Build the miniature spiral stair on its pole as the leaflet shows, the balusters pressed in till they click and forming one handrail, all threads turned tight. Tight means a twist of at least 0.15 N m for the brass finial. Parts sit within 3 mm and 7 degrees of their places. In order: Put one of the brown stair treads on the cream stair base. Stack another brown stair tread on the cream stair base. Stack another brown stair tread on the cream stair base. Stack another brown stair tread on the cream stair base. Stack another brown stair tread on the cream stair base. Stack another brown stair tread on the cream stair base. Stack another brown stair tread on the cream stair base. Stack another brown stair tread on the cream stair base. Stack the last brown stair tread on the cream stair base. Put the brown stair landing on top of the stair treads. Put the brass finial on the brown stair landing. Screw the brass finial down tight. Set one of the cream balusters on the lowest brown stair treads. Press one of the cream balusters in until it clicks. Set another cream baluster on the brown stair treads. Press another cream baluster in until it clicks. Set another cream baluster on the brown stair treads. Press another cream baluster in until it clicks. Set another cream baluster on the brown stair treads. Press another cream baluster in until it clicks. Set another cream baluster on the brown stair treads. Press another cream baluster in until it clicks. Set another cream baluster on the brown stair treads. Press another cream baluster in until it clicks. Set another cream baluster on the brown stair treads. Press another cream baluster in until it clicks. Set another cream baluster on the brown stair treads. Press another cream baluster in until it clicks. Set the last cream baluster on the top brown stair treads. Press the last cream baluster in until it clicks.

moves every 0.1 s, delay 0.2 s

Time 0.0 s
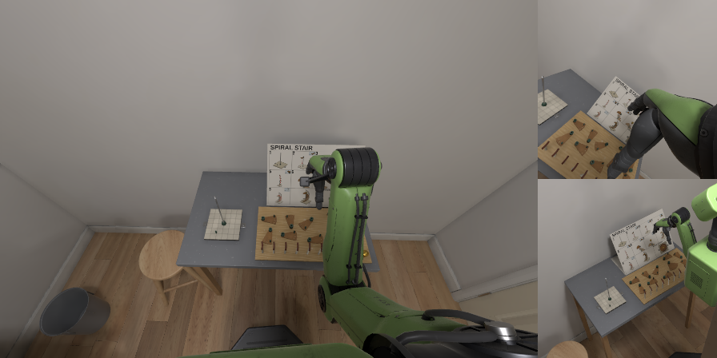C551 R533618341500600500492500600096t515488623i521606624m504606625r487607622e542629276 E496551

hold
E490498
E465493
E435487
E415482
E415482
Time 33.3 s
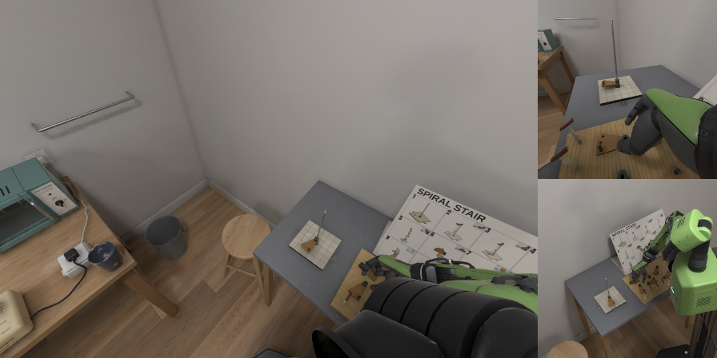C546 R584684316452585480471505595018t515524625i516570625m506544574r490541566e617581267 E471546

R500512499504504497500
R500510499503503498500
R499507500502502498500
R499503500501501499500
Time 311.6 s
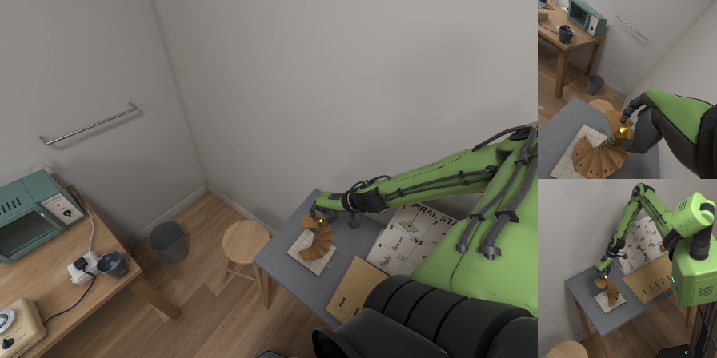C546 R547654355499600501427499568008t500531624i530564625m506544569r490541562e602549311 E471546

Rt512509499i494490497
hold
Ri494492497
Rt511507498
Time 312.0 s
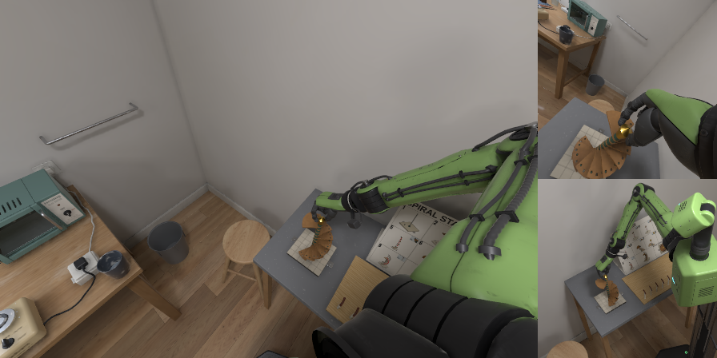C546 R547654355499600501427499568000t502537624i528560625m506544569r490541562e602549311 E471546

Rt512507498i493492496
Rt513507497i493491496
Rt514508497
Rt514509497i495489496
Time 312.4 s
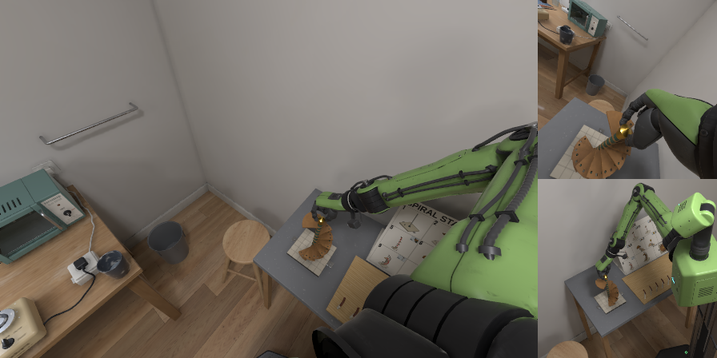C546 R547654355500600501427499568003t504535623i523563625m506544569r490541562e602549311 E471546

Ri497489496
Rt508496501i496501500
Rt506493501i498504500
Rt506491501i499506500
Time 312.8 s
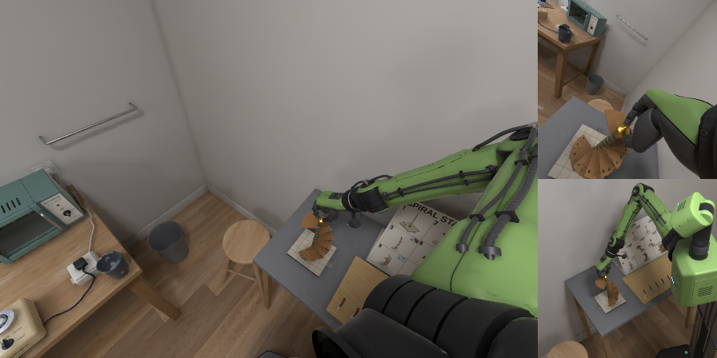C546 R547654355500600502427499568003t509535623i516563625m506544569r490541562e602549311 E471546

Rt501495500i502504500
Rt493498500i507501500
Rt487503500i512497500
Rt486507500i514494500
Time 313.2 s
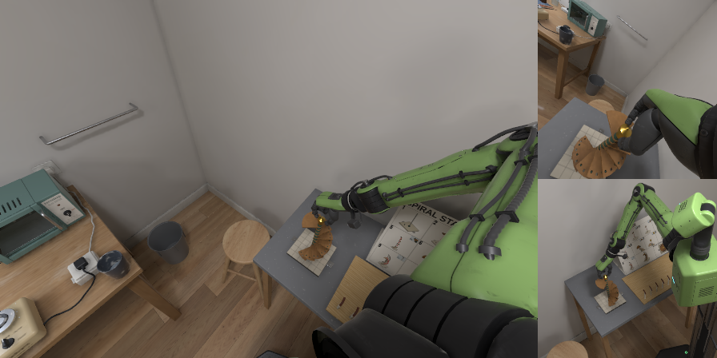C546 R547654355500600501427499568016t513526624i518569625m506544569r490541562e602549311 E471546

Rt491508500i509493500
Rt499510500i501491499
Rt507512499i495488497
Rt510513498i493487496
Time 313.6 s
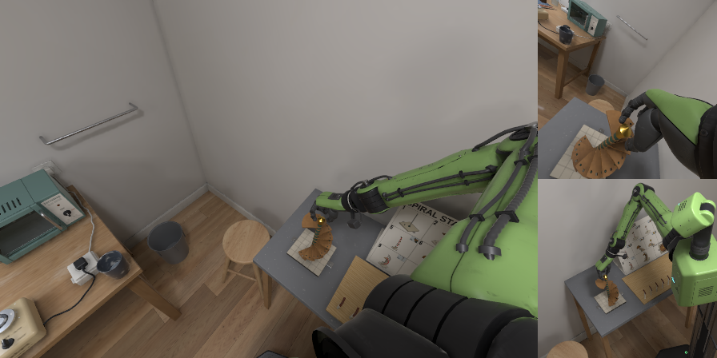C546 R547654355499600501427499568006t499533624i531563625m506544569r490541562e602549311 E471546

Rt511507499i495491497
Ri495492497
Rt511506499i494492497
Rt512507498
Rt513507497i494491496
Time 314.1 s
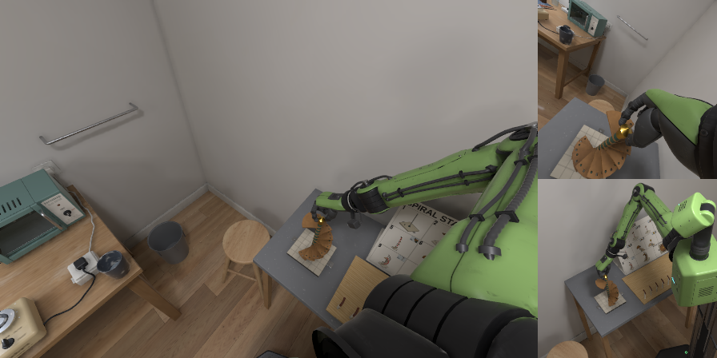C546 R547654355499600501427499568001t502537624i527561625m506544569r490541562e602549311 E471546

Rt514508497i494491496
Rt514508497i493490496
Rt513509497
hold
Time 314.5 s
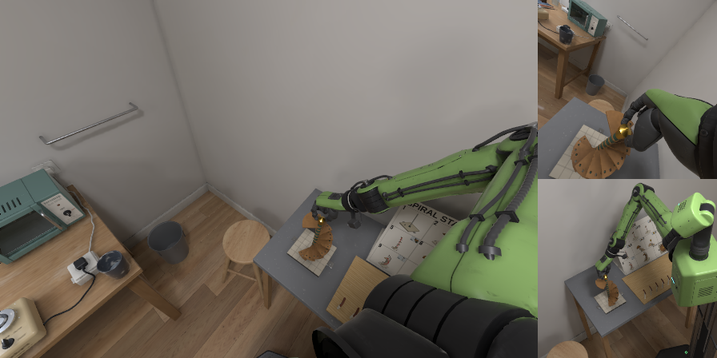C546 R547654355500600501427499568004t506535623i521564625m506544569r490541562e602549311 E471546

Rt507494501i498503500
Rt506490501i499506500
Ri500506500
Rt498496500i505503500
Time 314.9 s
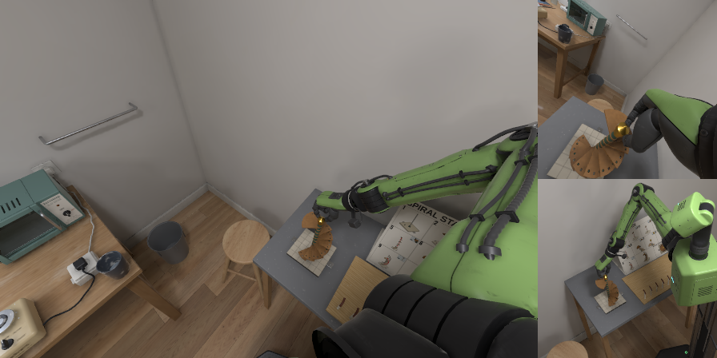C546 R547654355500600501427499568010t512530624i515566625m506544569r490541562e602549311 E471546

Rt489501500i510499500
Rt485506500i513495500
Rt487507500i512493500
Rt496509500i505492500
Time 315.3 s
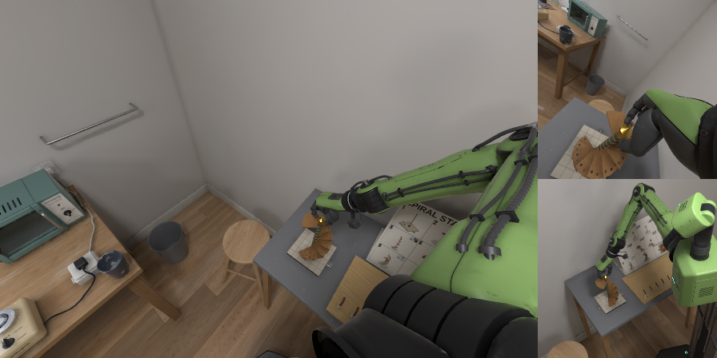C546 R547654355499600501427499568013t505528624i525568625m506544569r490541562e602549311 E471546

Rt505511500i498489499
Rt510513499i493487497
Rt511508499i494490497
Ri494492497
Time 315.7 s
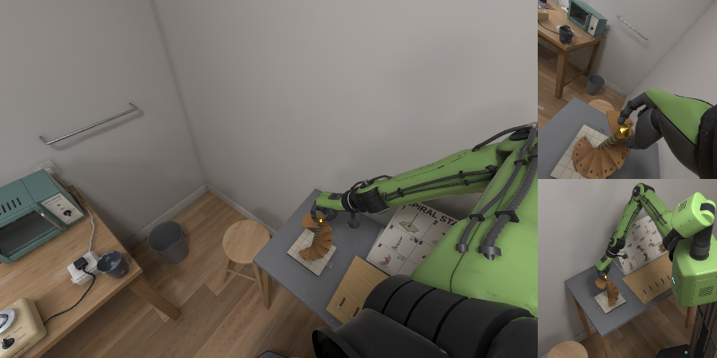C546 R547654355500600501427499568000t502537624i529559625m506544569r490541562e602549311 E471546

Rt511506499
Rt511507498i494492496
Rt513507498i494492496
Rt513508497i493491496
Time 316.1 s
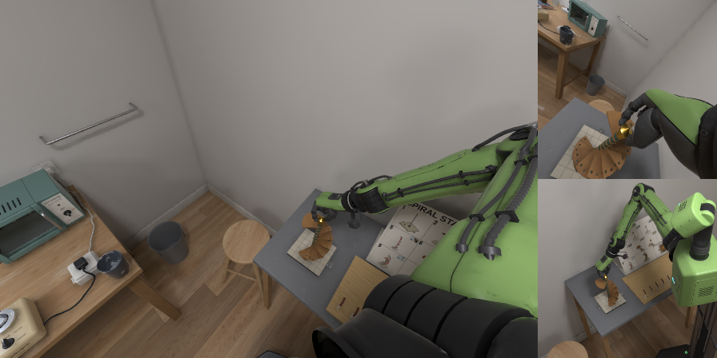C546 R547654355499600501427499568001t502536624i527561625m506544569r490541562e602549311 E471546

Rt514508497i494490496
Rt514508497i495489496
Ri497489496
Rt508495501i497502500
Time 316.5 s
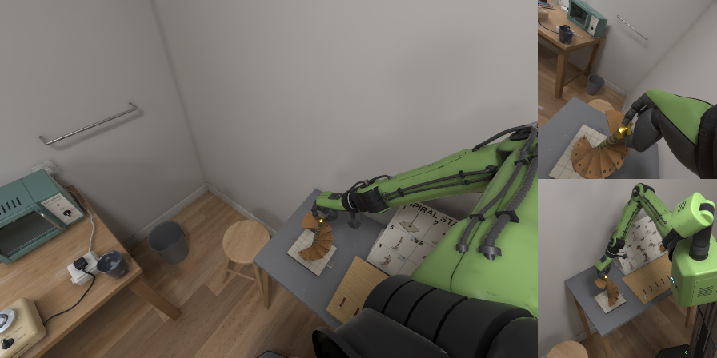C546 R547654355500600501427499568004t507535623i519564625m506544569r490541562e602549311 E471546

Rt506492501i498505500
Rt505491501i499507500
Rt500495500i503504500
Rt492499500i508500500
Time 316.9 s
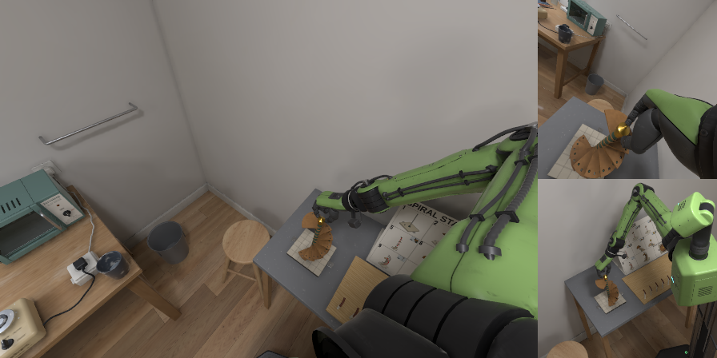C546 R547654355499600501427499568013t514528624i515568625m506544569r490541562e602549311 E471546

Rt487504500i513496500
Rt486507500i513493500
Rt492508500i508492500
Rt501510500i500490499
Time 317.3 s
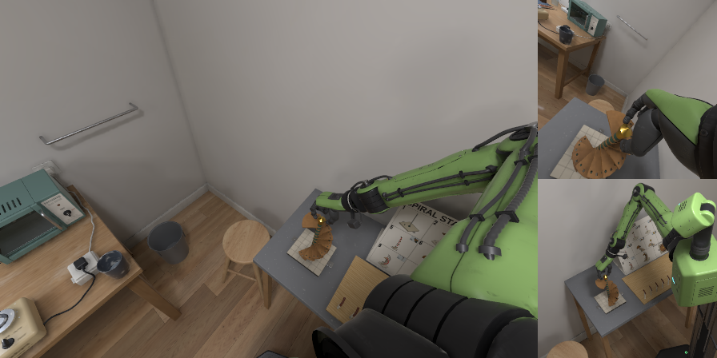C546 R547654355499600501427499568013t505528624i526567625m506544569r490541562e602549311 E471546

Rt508513499i494488497
Rt510512499i493488497
Rt510507499i494491497
Rt511507499i495492497
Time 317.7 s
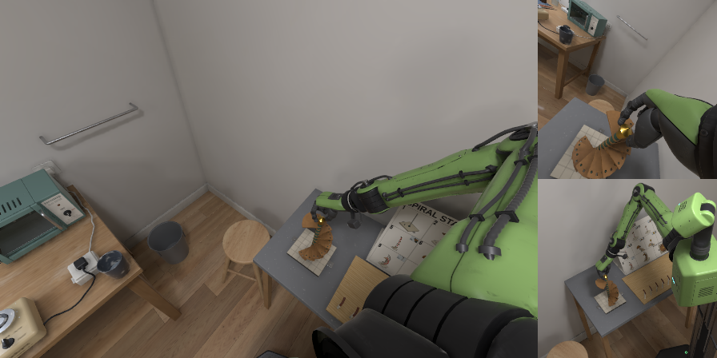C546 R547654355499600501427499568000t502537624i529559625m506544569r490541562e602549311 E471546

Ri495492496
Rt512507498i494492496
Rt513507497i493491496
Rt514508497
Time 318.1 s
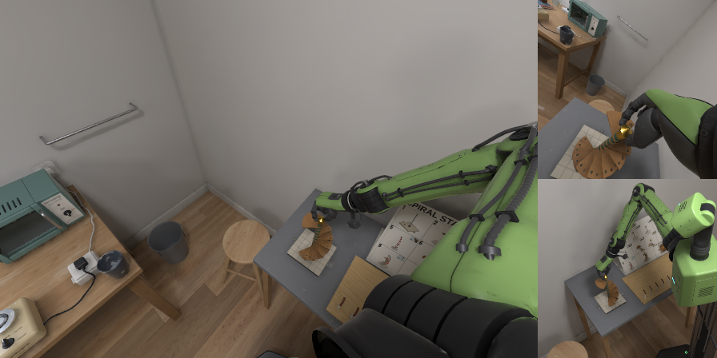C546 R547654355499600501427499568001t503536624i526561625m506544569r490541562e602549311 E471546

Rt514508497i495489496
Rt513509497i496489496
Rt512509497
Rt507494501i498503500
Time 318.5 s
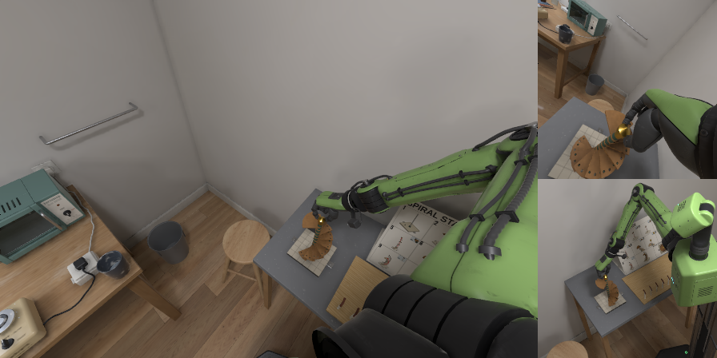C546 R547654355500600501427499568004t508535623i519564625m506544569r490541562e602549311 E471546

Rt506490501i499507500
Rt504491501i501506500
Rt496497500i506503500
Rt488502500i511498500
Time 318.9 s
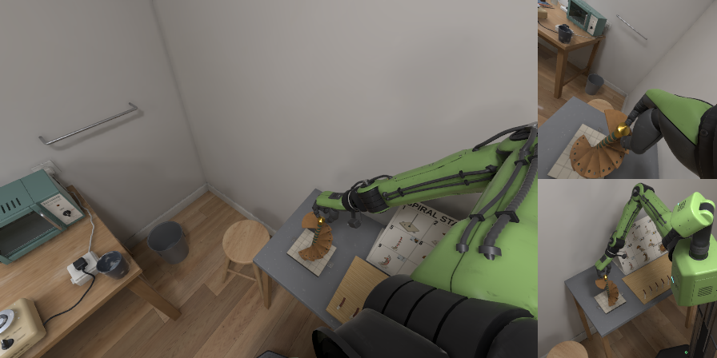C546 R547654355499600501427499568014t514527624i515569624m506544569r490541562e602549311 E471546

Rt486506500i514494500
Rt489508500i510492500
Rt497509500i503491500
Rt505512499i496489498
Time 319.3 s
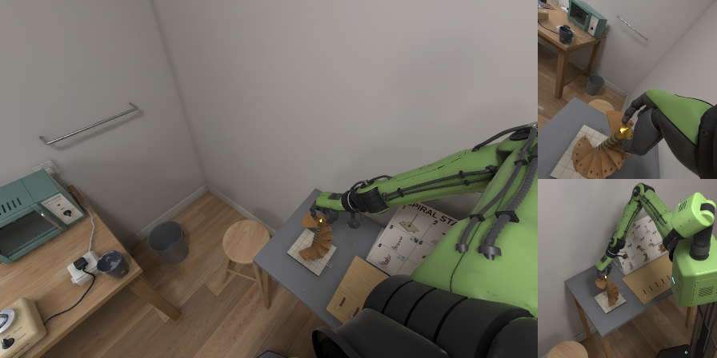C546 R547654355499600501427499568008t500531624i530564625m506544569r490541562e602549311 E471546

Rt510513499i493488497
Rt511507500i494491497
hold
Rt511506499i495492497
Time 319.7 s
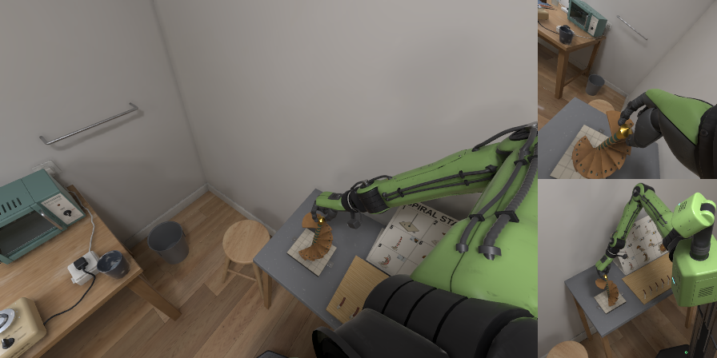C546 R547654355499600501427499568000t502537624i528560625m506544569r490541562e602549311 E471546

Rt512507498i494492496
Rt513507497i493492496
Rt514507497i494491496
Rt514508497i494490496
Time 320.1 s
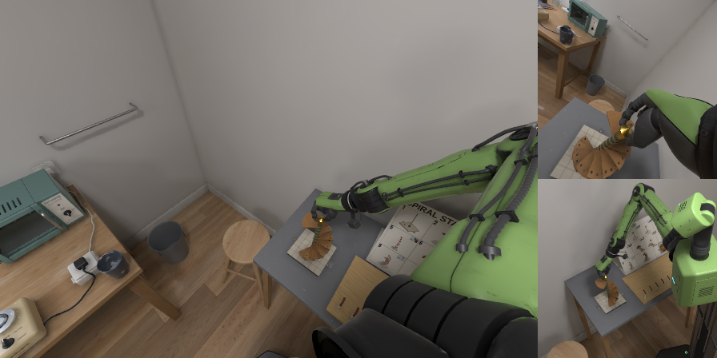C546 R547654355500600501427499568002t503536623i524563625m506544569r490541562e602549311 E471546

Rt513508497
Rt512509498i497489497
Rt507494501i497502500
Rt506491501i498506500
